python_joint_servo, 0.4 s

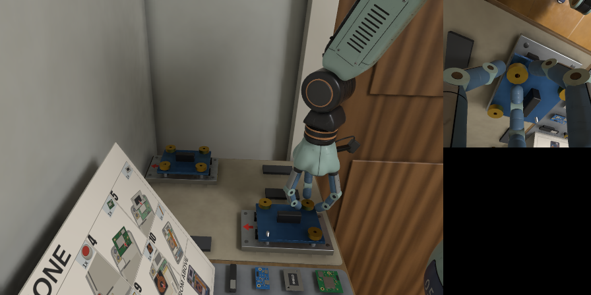R joints 29 15 133 9 26 -122, 287 -169 57, 0 0 -100, 8 100 0, 33, tips 0 -25 147, 21 13 146, -22 12 147. Torso joints 278. Base. Camera 448 419 519, 4 -86 -50, -100 -5 2
arm.servo_j([0.507, 0.260, 2.320, 0.154, 0.452, -2.137])
arm.gripper.move(0.033)
arm.move_thumb(0.000, -0.025, 0.147)
arm.move_index(0.021, 0.013, 0.146)
arm.move_middle(-0.022, 0.012, 0.147)
torso.move(0.278)
base.move(0.000, 0.000, 0.000)

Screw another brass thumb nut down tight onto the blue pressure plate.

arm.servo_j([0.509, 0.271, 2.319, 0.166, 0.447, -2.951])
